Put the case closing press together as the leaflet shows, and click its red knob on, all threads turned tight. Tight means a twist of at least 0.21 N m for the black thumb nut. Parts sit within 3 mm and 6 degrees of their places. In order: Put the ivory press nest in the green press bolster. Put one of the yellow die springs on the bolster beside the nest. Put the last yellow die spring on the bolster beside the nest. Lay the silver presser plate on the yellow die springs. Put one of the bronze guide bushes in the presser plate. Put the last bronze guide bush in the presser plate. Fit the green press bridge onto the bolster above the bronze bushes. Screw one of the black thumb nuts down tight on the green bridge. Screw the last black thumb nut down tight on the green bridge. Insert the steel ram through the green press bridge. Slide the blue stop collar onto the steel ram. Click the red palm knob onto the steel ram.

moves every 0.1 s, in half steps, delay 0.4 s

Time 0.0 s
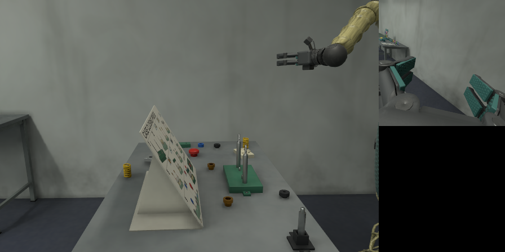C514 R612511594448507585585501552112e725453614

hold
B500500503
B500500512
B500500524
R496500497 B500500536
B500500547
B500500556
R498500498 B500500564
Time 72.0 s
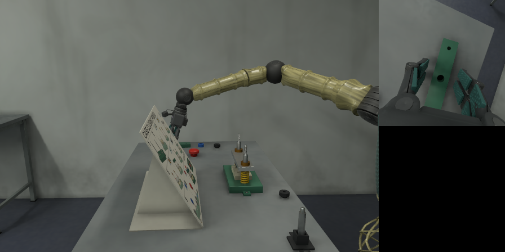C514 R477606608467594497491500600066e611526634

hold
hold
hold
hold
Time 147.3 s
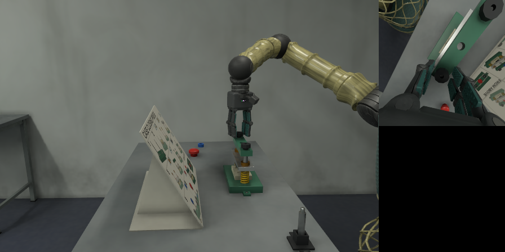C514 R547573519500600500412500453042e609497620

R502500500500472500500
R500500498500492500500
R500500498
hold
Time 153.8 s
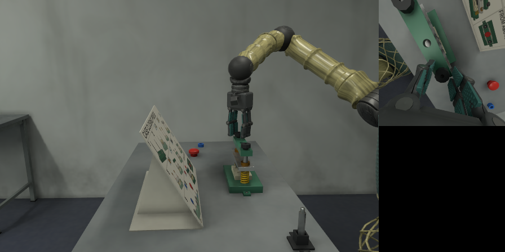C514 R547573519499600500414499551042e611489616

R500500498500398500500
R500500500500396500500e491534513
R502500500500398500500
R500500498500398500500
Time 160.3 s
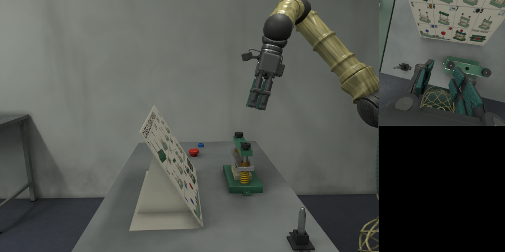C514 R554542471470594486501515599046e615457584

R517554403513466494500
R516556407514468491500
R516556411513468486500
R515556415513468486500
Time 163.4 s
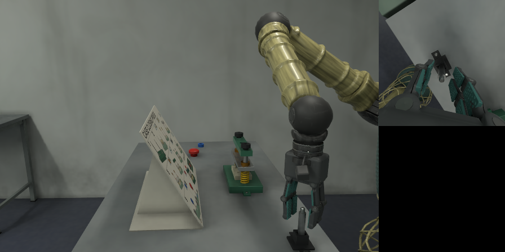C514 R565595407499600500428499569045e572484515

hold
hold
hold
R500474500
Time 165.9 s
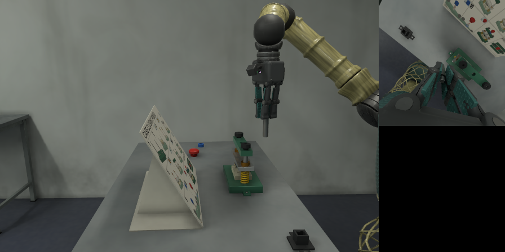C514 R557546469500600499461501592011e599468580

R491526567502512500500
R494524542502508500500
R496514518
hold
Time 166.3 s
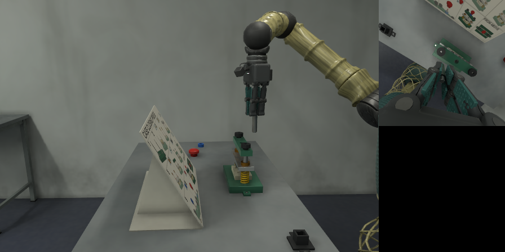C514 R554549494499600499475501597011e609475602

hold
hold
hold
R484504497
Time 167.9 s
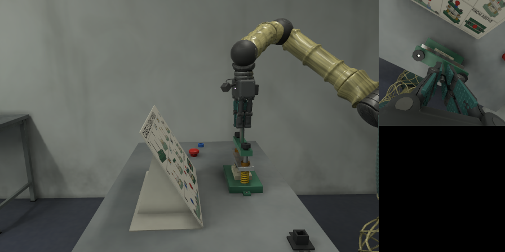C514 R546561501499600500480500598011e605480603

hold
R500522498
R500544498
R500552500
R500544500
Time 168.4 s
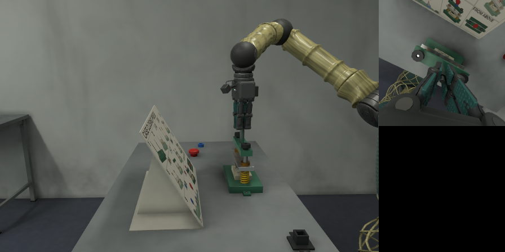C514 R546562501499600500480500598011e605480603

R500530500
R500516500
R500506500
hold
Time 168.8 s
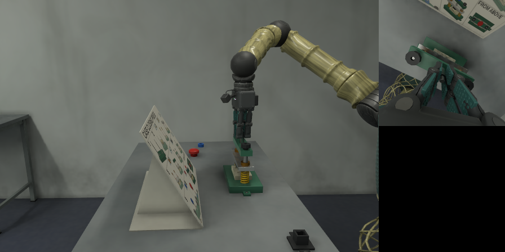C514 R546572501499600500480500598011e602482602

hold
R500504500500500500523
hold
hold
R500498498
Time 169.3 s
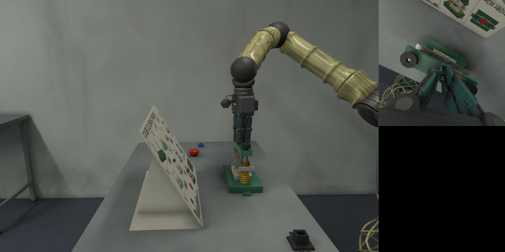C514 R546574501499600500480500598011e601483602

hold
hold
R500486500
R502462500
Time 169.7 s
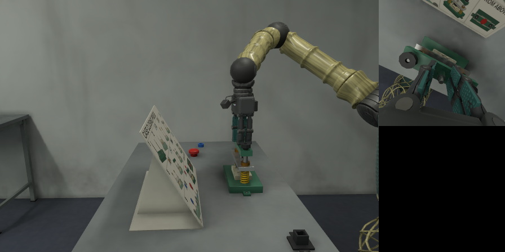C514 R546574501499600500480500598034e601483603

R502438498e516486503
R500420498e518482502
R497428504e520484504
R496450509
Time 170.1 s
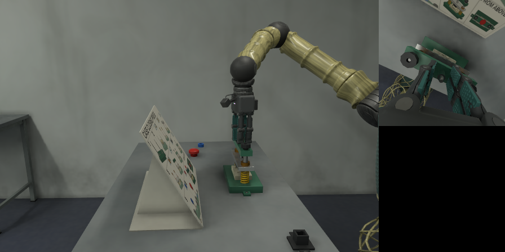C514 R546572501499600500480500598034e602483603

R490478529
R483500556500504500500
R476516581500508502500
R471522594501512506500
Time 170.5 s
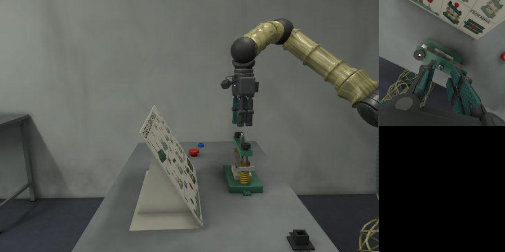C514 R546557501499600500480500598034e606479604

R470526598500516508524
R470528598500518508500
R470530600500518510500
R468532600500518510500e537554558
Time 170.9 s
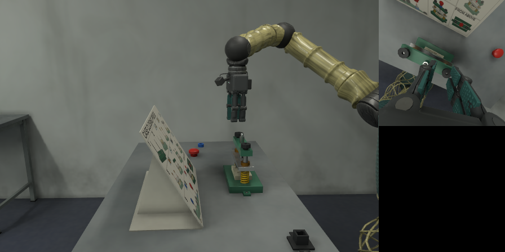C514 R542558515498600499484500599034e610483611

R470532598502518509500e533554551
R468532598502518509500
R468532598502518511500
R470534598502520511500
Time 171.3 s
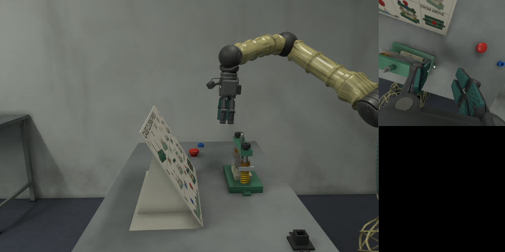C514 R535564537491600499497501600058e619493625

R470534598502520509500
R468534598504518509500
R468536598504518509500
R470536598504518511500
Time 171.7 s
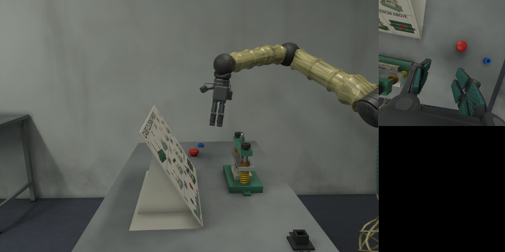C514 R528572561484599501512501599058e628507638

R470538598504518511500
R471538596504518509500
R471540594504518509500
R472540590504518509500
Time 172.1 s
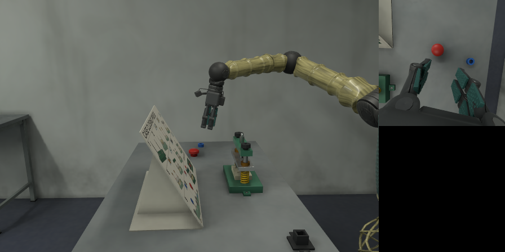C514 R522579580479598505524500597058e633515643

R477538573505516507500
R484532548505512505500
R491520525503506505500
R496508507
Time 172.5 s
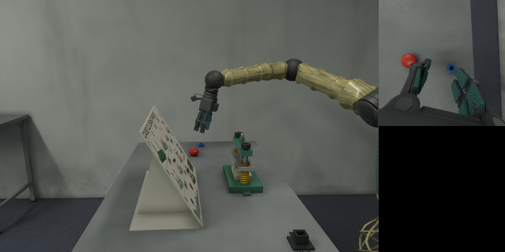C514 R514589603474596510538501592058e639526648

hold
hold
hold
hold
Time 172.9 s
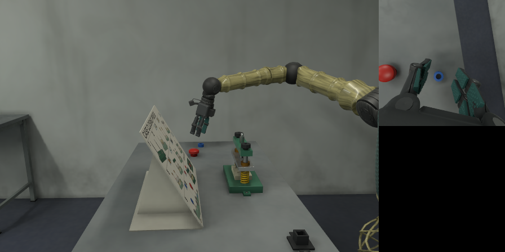C514 R512594611472595513543501590058e639528649

R501496496
hold
hold
hold
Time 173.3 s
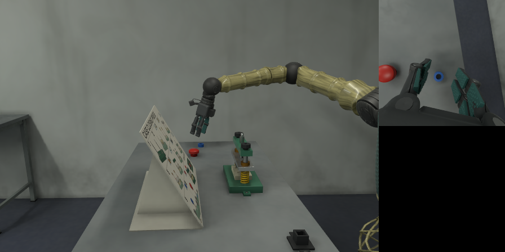C514 R512594610471595513543500590058e639528649

hold
R502516498
R502536498
R502550498
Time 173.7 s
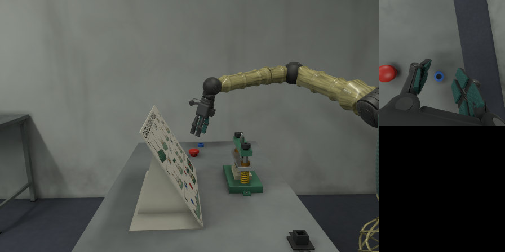C514 R512594610471595513543500590058e639528649

R500550498
R500536498
R502522498500502500489
R502512498
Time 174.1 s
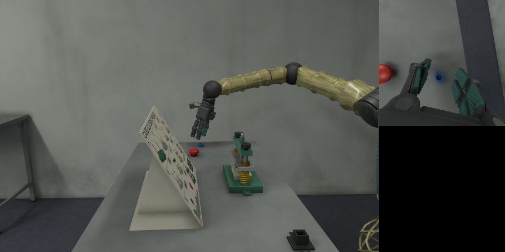C514 R512599610471595513543500590058e639529649

R500506498
hold
hold
R500498498500500500464
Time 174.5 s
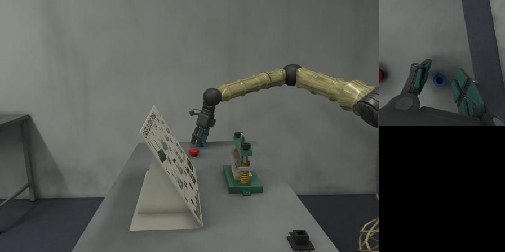C514 R512607610472595513544500590047e638531649

hold
hold
hold
hold
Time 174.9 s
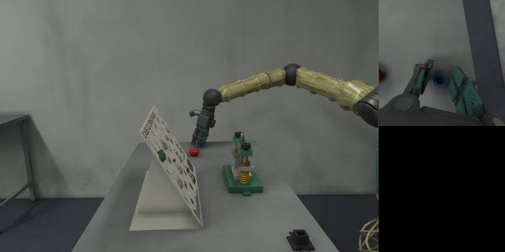C514 R512607610472595513544500590036e637531649

hold
hold
hold
R502498500
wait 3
R501474496
R504448489502498500500
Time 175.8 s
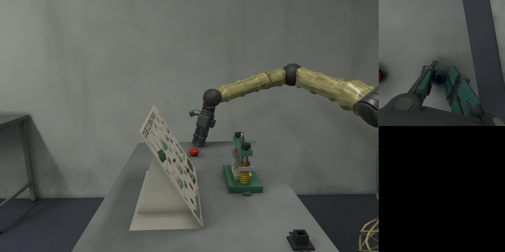C514 R512607610472595513544500590027e638531649

R511430464500496500500
R520424439500492500500
R526428420500488500500e501482496
R530436410500484500500e495480493
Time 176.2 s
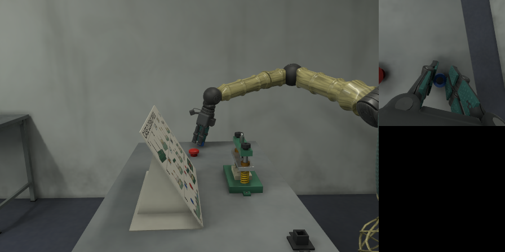C514 R513602609471595513543500590027e638530649

R533446407500484498500e492472490
R533450405500482498500
R534454403498482500500
R534460403498482500500
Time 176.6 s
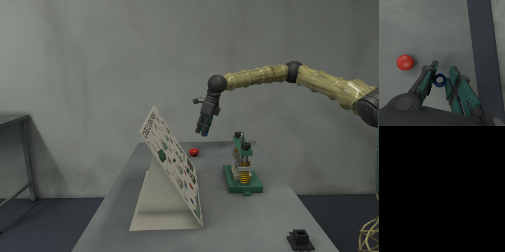C514 R518587594470595511535500594027e639526648

R534462403498482500500
R534460399500482500500
R534462399500482500500
R535464397498482498500
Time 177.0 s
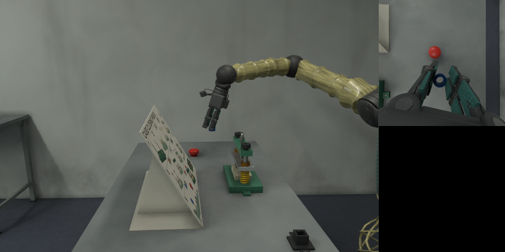C514 R525578576469595508525500597027e637520646

R535468397498482498500
R535468397498482500500
R535470397498482500500e469454461
R535472397498482500500
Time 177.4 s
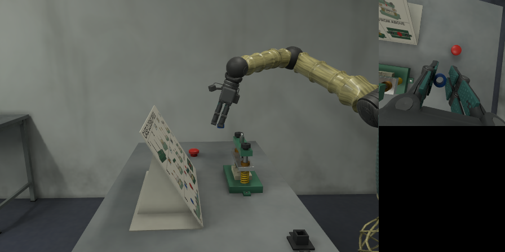C514 R532570554468595504511499599027e633509640

R535476395498482500500
R535476395498482500500
R537482397498482500500
R533488405498484500500
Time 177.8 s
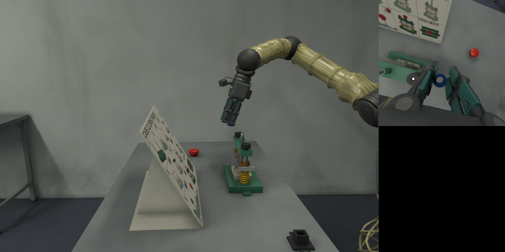C514 R541563529468595500497499600027e625494629

R525498427498488500500
R516506450498492498500
R507506477
R502502492498498500500
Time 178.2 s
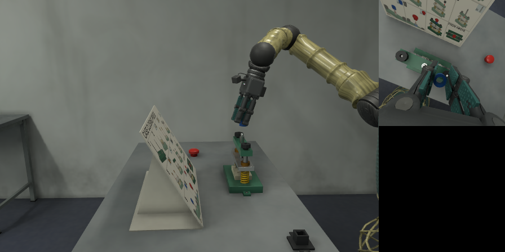C514 R548559510468595496485499599027e620485620

R500500498
hold
hold
hold
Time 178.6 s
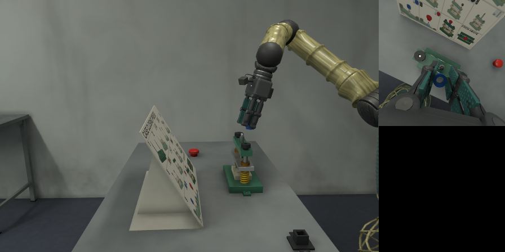C514 R551560501469595494480500598027e615480613

R480502496
R461504492
R463514491
R478520496
R492522498
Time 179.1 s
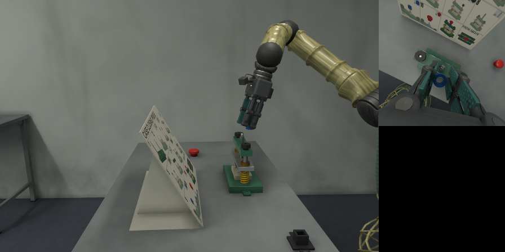C514 R551560501469595494480500598027e615480613

R498522500
R500516500
R502510500e496508501
R502508498e494508501
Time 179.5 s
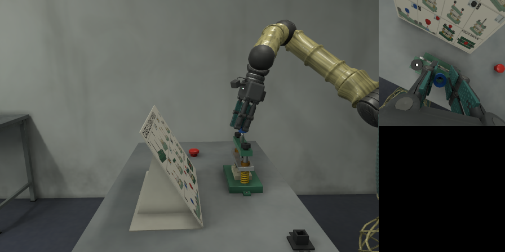C514 R544562500470595494480500598027e611481610

R500510498
hold
R502502500
hold
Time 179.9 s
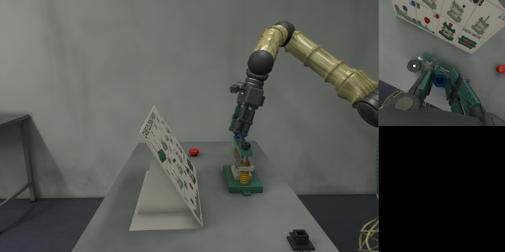C514 R544566500469595494480500598027e610482610

hold
R500512500
R500524500
R500522498
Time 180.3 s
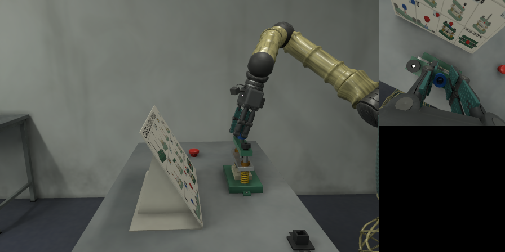C514 R544567500469595494480500598027e609483610

R500514498
hold
hold
hold
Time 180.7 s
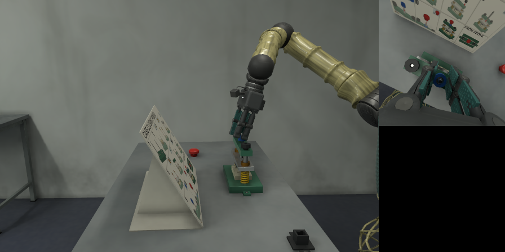C514 R544571500469595494480500598027e608484610

R500502500502500500519
hold
hold
hold
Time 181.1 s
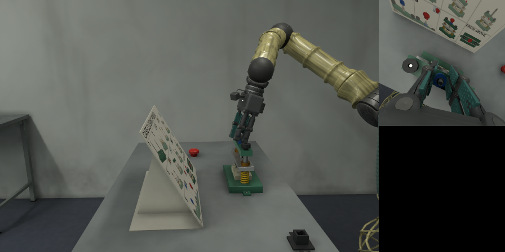C514 R544572500469595493480500598027e608484610

R500484498
R498462498
R500444498
R500436500
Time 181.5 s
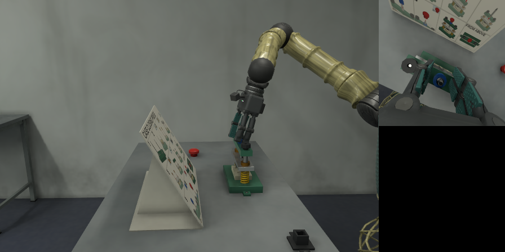C514 R544572500469595494480499598046e608483609

R493448513
R481470533500502498500
R470494557501506496500
R460514578501510494500
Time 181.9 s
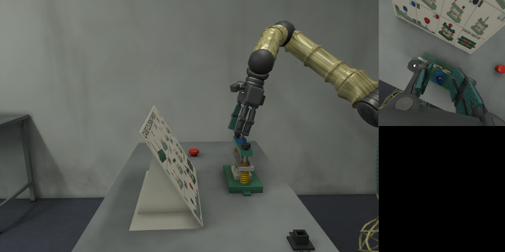C514 R544562500469595494480500598046e611481610

R456528589502514492530
R453536591502516490500e505546536
R454540589502516488500
R454542589500516488500
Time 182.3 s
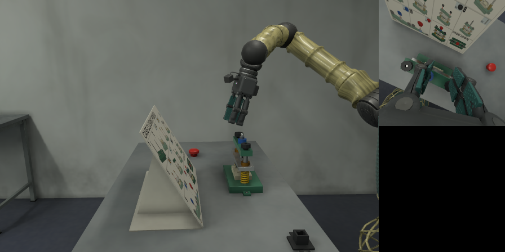C514 R539558509471596495483500599046e614483614

R454542587500516490500
R456544587502516490500
R457546585502518488500
R457548585502518488500
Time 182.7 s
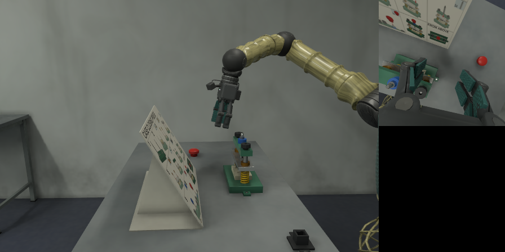C514 R529566529479598499494500600076e616492622

R457550583500516490500
R457552581500516490500
R458554579500516490500
R461554574500516492500
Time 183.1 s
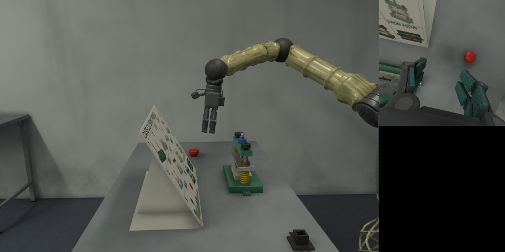C514 R519576548488599501507500600076e615499626

R470550559499512494500
R480540539499508494500
R490526520500506498500
hold
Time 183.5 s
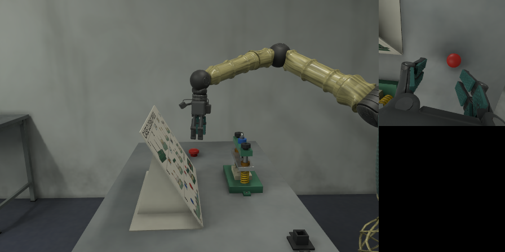C514 R509588566496600501519500598076e613505627

hold
hold
hold
R500516498
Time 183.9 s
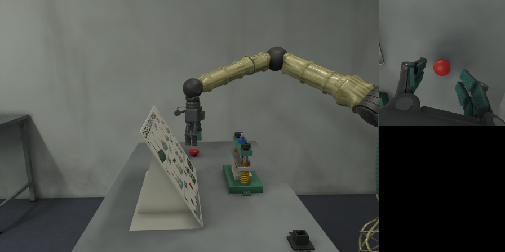C514 R506596574500600500525500597076e610510627

R500534498
R498548500
R500548500
R500536498500500500500
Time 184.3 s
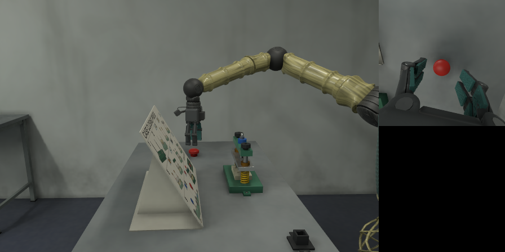C514 R506596574499600500525500597076e610510627

R502522498500500500489
R500510498
R500504498
hold
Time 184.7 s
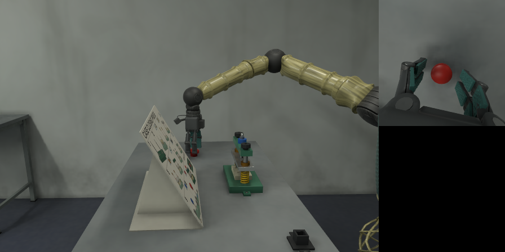C514 R505607574500600500525500597076e607513627

hold
R500498500500500500463
hold
hold
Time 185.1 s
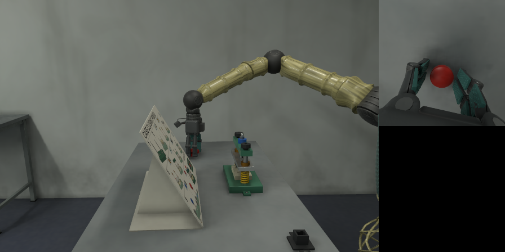C514 R505608574499600500525500597065e607513627

hold
hold
hold
R503480496
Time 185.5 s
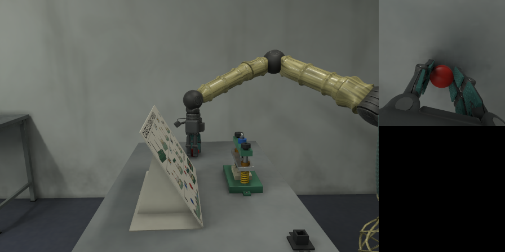C514 R505608574499600500525500597045e607513627

R506458491
R518440473500498500500
R529434455500494500500e514480503
R538430442500490500500
R543434435500488498500
R545436429500486498500
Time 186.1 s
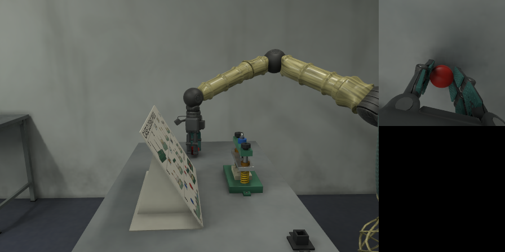C514 R506604573499600500525500597044e608512627

R547440428500486498500
R547442426500486498500
R548444424498486500500
R548446424498486500500
